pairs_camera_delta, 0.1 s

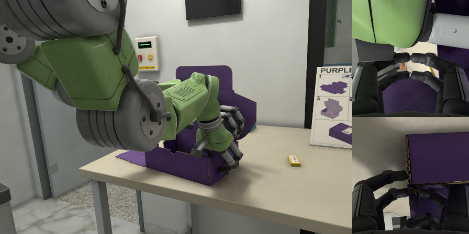R 129 142 794, 27 81 53, -77 -14 62, 11, tips 18 -11 126, 18 16 126, -18 15 128, -18 -9 128. L 178 50 786, 75 50 -44, -11 74 66, 0, tips 19 7 128, 18 -8 129, -18 -9 129, -18 9 129. Base. Camera 352, -6 -97 -22

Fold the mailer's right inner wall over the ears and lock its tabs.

R: position x=+0 y=+6 z=+1 rotation rx=+0.0 ry=-0.1 rz=+0.0 grip=-1 thumb thumb_x=+0 thumb_y=+0 thumb_z=+0 index index_x=+0 index_y=-1 index_z=+0 middle middle_x=+0 middle_y=-10 middle_z=-6 ring ring_x=+0 ring_y=+12 ring_z=-7 | L: position x=+0 y=+15 z=+2 rotation rx=-0.1 ry=+0.0 rz=+0.2 thumb thumb_x=+0 thumb_y=-6 thumb_z=-4 index index_x=+0 index_y=+14 index_z=-9 middle middle_x=+0 middle_y=+14 middle_z=-9 ring ring_x=+0 ring_y=-14 ring_z=-9 | base forward=+0 left=+0 turn_left=+0.0
